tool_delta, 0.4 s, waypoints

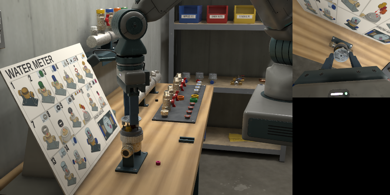R -40 279 823, 0 100 0, -26 0 96, 49. Camera 401, 0 27 96, 100 1 0

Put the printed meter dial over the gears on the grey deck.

R500500508500500500497
